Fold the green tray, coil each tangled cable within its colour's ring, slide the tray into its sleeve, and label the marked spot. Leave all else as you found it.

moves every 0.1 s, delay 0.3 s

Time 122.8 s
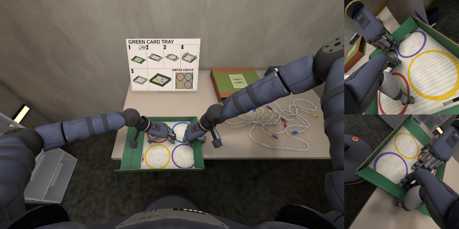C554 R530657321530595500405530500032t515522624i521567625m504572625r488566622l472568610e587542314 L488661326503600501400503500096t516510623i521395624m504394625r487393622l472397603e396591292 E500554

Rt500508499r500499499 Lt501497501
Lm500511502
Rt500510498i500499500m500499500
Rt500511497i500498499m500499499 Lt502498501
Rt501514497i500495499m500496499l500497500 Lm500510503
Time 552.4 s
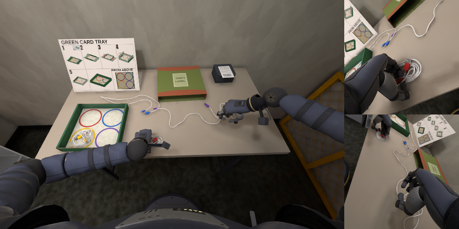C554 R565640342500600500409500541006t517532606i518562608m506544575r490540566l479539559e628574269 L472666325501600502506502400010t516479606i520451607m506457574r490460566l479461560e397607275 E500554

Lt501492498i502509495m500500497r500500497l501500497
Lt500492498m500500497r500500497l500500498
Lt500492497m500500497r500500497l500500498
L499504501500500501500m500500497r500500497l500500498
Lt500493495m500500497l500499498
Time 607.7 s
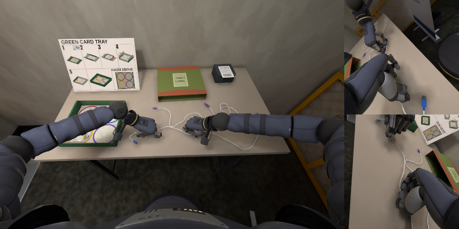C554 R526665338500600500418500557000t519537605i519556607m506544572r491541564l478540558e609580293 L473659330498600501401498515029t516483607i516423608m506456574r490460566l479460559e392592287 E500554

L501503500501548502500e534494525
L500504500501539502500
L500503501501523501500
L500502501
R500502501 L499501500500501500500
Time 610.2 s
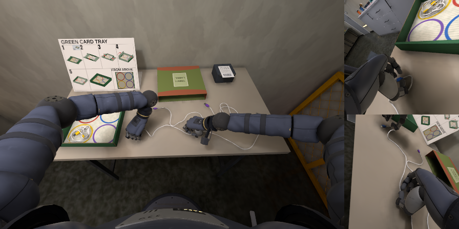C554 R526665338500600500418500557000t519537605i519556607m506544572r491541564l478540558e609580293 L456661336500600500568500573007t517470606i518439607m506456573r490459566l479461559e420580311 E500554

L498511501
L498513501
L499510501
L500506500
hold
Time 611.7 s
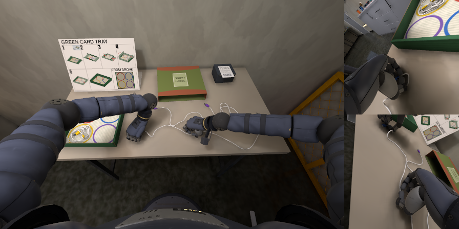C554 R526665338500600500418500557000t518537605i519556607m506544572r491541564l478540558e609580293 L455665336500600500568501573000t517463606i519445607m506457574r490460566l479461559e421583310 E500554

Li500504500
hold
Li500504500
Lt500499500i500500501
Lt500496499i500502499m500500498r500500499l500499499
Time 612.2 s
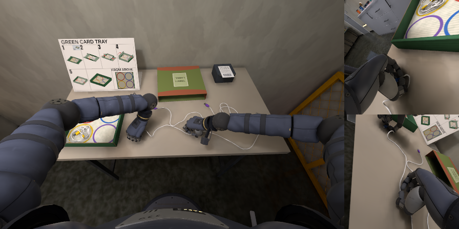C554 R526665338500600500418500557000t518537605i519556607m506544572r491541564l478540558e609580293 L455665336500600500568500573000t517467606i519449607m506457574r490460566l479461559e421583310 E500554

Lt501495498i501503498m500500497r500500497l501500497
Lm500500497l501500497
Lt500496499m500500497r500500497l501500497
Li500503499m500500497r500500497l500500498
Lm500500497r500500497l500500498
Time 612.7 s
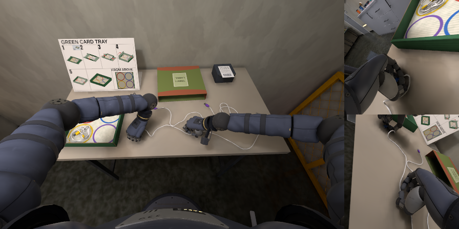C554 R526665338500600500418500557000t518537605i519556607m506544572r491541564l478540558e609580293 L455666336500600500568500573000t518464606i520451606m506456572r490460564l479461557e421583310 E500554

Lm500500497r500500497l500499498
Lt500496499m500500497
Li501503499m500500497r500499498l500499499
R504502502500499500500 L498501498500498500500m500499498l500499499
R510502502500497500500 L495500495500495500500
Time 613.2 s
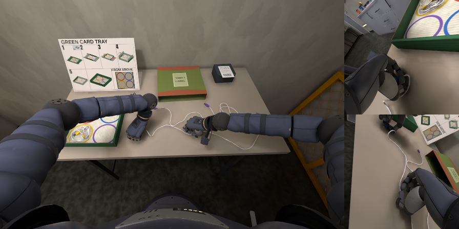C554 R526665338500600500418500557000t519537605i519556607m506544572r491541564l478540558e609580293 L455666336500600500568500573000t518464606i520451606m506456567r490460559l479460554e421583310 E500554

R516502502500497500500 L491500493500493500500i500504498r499499499l500499499
R519502502500496500500 L489499491500492500500
R521502501499496500500 L490499490500492500500
R521502501499496499500 L492499492500493500500t500496498
R521502501500495499500 L496499495500496500500
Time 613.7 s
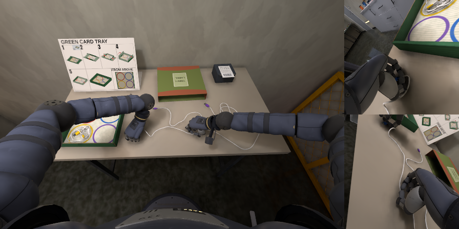C554 R531665338499600500415499553000t518538604i519556607m506544572r491541564l478540558e612576293 L452665333500600500561500579000t518463606i520451607m506455565r490458558l478459552e416583308 E500554

R521502501500495500500 L499499498
R520502501500496500500
R517502501500497500500e504493498
R511502501e502496499
Re501497500
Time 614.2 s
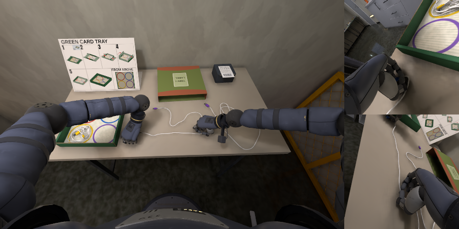C554 R540665339500600500412500547000t518538604i519556607m506544572r491541564l478540558e614570293 L450665331500600500556500583000t518463606i520451607m506455565r490458558l478459552e413583307 E500554

hold
hold
hold
L505500497500487500500
L511500493500473500500
R500502500 L516500491500461500500e492507492
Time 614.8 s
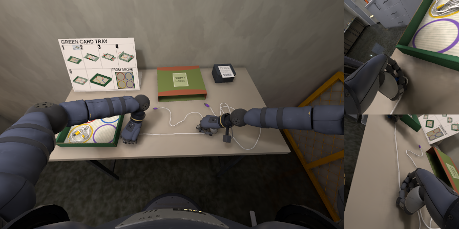C554 R544665339500600500411500545000t518538604i519556607m506544572r491541564l478540558e615567293 L450665331500600500556500583000t518463606i520451607m506455565r490458558l478459552e413583307 E500554

L519500491500454499500e487507489
L520500495500448499500e483508486
R500502500 L519500498500446500500e478508482
R499502500 L519499501500446500500e475507480
L519499502500446499500e473506477
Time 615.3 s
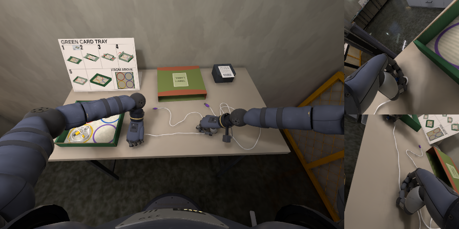C554 R543666339500600500411500545000t518538604i519556607m506544572r491541564l478540558e615567293 L456665327500600500507500600000t518463606i520451607m506455565r490458558l478459552e410586304 E500554

R499502500 L518499502501448499500e473504476
L515499501501451499500e474502476
R499502499 L513499501500455499500
L511499502500460499500
R498502500 L509500502501465500500
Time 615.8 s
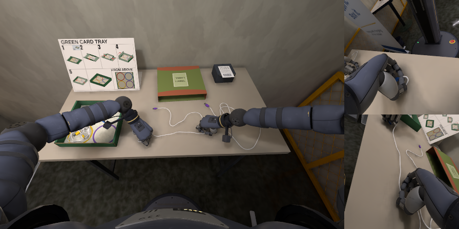C554 R543666339500600500411500545000t518537604i519556607m506544572r491541564l478540558e614567293 L467665327499600500416499554000t518463606i520451607m506455565r490458558l478459552e395589291 E500554

L507500501501468500500
R498502500 L505500500501472499500
L504500500500475499500
R498502500 L504499501500476500500
R497502500500501500500 L504499502500476500500
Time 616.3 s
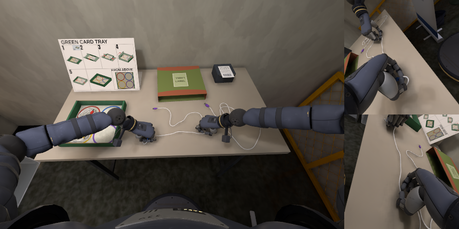C554 R543666339500600500411500545000t517536604i519556607m506544572r491541564l478540558e614567293 L471664328499600500400499495000t518463606i520451607m506455565r490458558l478459552e388589285 E500554

L503500502500476500500
Rt501498502i499504501m500500502r499500502l500500501 L502501502500475500500
R497502499 L503500503500472500500
Rt501497502m500500502 L504500503500468500500
R497503499t501498503l501499501 L504500504500464500500
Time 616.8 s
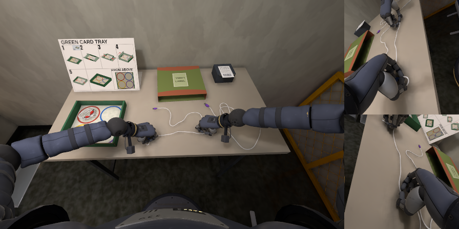C554 R542665339500600500411500546000t517536605i519556607m506544572r490541564l478540558e614567294 L473664328500600500414500448000t518463606i520451607m506455565r490458558l478459552e386595277 E500554

L503500505500459500500
R497503499t502498503 L503500505500454501500e533535487
L503500504500449501500e543536490
L502500503501446501500e551535492
R497504499 L501502502500446501500
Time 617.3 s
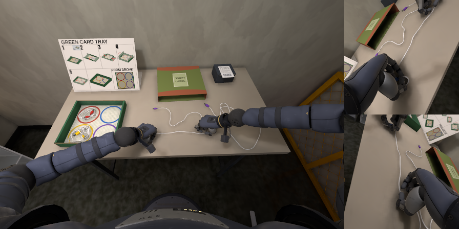C554 R542665340500600500411500546003t516534606i518560608m506543574r490541566l479539560e614567294 L475664330501600499464500407000t518463606i520451607m506455565r490458558l478459552e397611268 E500554

Rt503500502 L500502501500451501500
R497504498 L500502501500460501500
L499502501500477501500
L499501500500492501500
R497503499 Lt500495498
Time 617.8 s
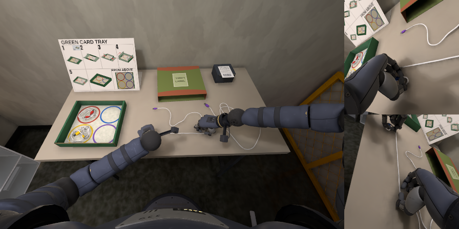C554 R541665340500600500411500546002t518534606i518560608m506544574r490541566l479539560e613567294 L476664331501600500552500415000t518464606i520451607m506455565r490458558l478459552e423625264 E500554

Rt501497503 Lr500499500
hold
L500501501499500500500
R498504499
L499500501500500500500
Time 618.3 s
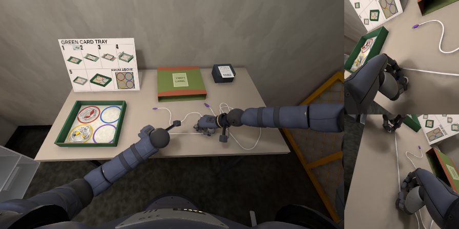C554 R541665340500600500411500546002t518535606i518560608m506544574r490541566l479539560e613567295 L476665331500600501563501423000t518463606i520452607m506455565r490458558l478459552e426626265 E500554

R498504498500501500500 Lt500497498i501503498
R498504498t501498502 Lt500497499m500500502r500501501l501501501
L500500500r500501502l501501502
R497504499 Lm500501502
hold
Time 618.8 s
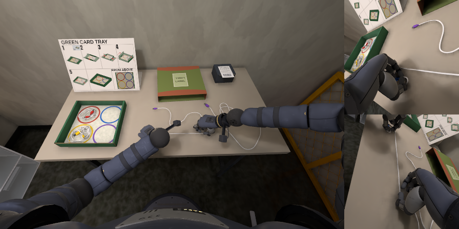C554 R540665340500600501412500547003t518534606i518560608m506544574r490541566l479539560e613567295 L476665331500600500563500423000t518463606i520452607m506455565r490457558l478459552e426626265 E500554

Lm500500501r500500501l500500501
R497504498t502500502 Lm500500501
hold
R497504499
R496504499t502501502
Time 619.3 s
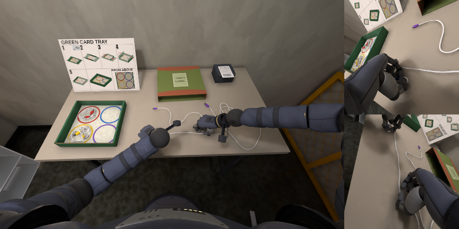C554 R540665340500600501412500547004t517533607i518560608m506544574r490541566l479539560e613567295 L476665331500600500563500423000t518464606i521451607m506456567r490458560l479460554e426626265 E500554

hold
Rt503502501
R496505498t503503501
Rt503504500
R496504498499500501500
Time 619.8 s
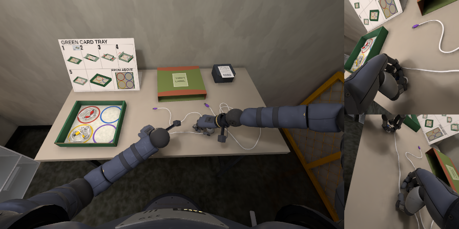C554 R539665340500600501412500547005t516532607i518560608m506544574r490541566l479539560e613567295 L476665331500600500563500423000t518463606i521451607m506456568r490458560l478460555e426626265 E500554

R496504499t503504500
R496504499t503504500
R496504499500500500500t503504500 Lm500500499r500500499
Rt503503500
R496503499t503502500 Ll500500499
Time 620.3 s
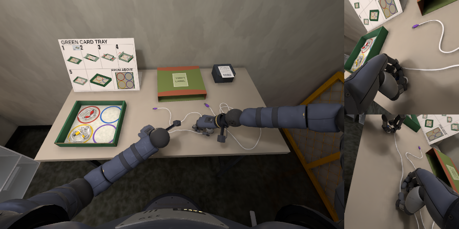C554 R539665339500600500412500547003t517534606i518560608m506544574r490541566l479539560e612568295 L476665331500600500563500423000t518463606i521451607m506456568r490458560l478460555e426626265 E500554

hold
Rt501501500
R497502499500501500500 Lm500500499
Rt500500501i500501500 Lt500496499r500500499
R497502499t500499501 Lt500496498
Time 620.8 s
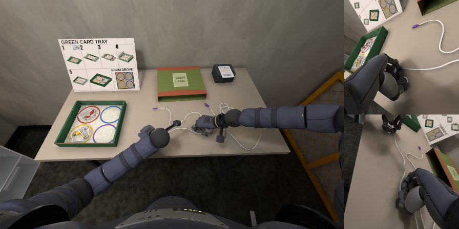C554 R538665339500600500412500548000t519536605i518559608m506544574r490541566l479539560e612568295 L476665331500600500563500423000t518463606i521451607m506456567r490459560l478460554e426626265 E500554

hold
R497502499t500498501 Lr500499499l501499499
R497502499t500498502 Lt500496498i500504497
R497502499 Lm500499499
R497502499
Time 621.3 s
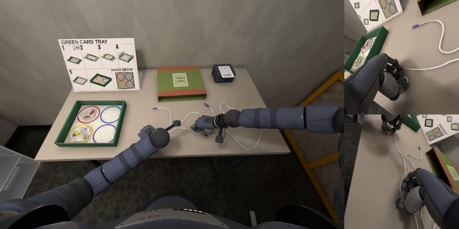C554 R537666339500600500413500549001t518536605i518560608m506544574r490541566l479539560e612569295 L476665331500600500563500423000t518463606i521451607m506456566r490459559l478460554e426626265 E500554

R497503499
R497503499 Lm500500499
R496503500t501499502 Lr500500499
Ll500500499
R496503499
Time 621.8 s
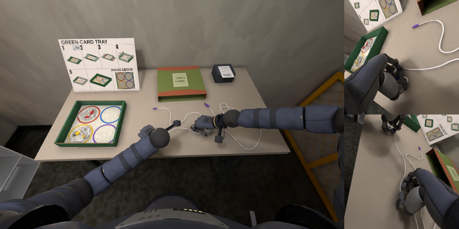C554 R537665339500600500413500549003t517534605i518560608m506544574r490541566l479539560e612569295 L476665331500600500563500423000t518463606i521451607m506455565r490458558l479459553e426626265 E500554

R496503499
R496503499t502501501
R496503499
R496503499500501500500
R496503499
